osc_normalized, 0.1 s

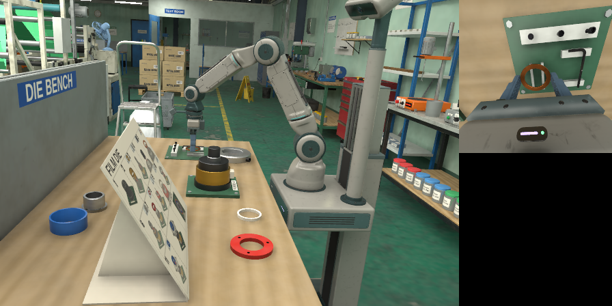R 498 -186 45, 0 0 -100, -2 -100 0, 63. Base. Camera 499 1352 471, -10 -96 -28, -99 8 6

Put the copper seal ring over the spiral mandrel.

[-0.019, 0.103, 0.087, 0.000, 0.000, 0.000, 0.04, 0.000, 0.000, 0.000]
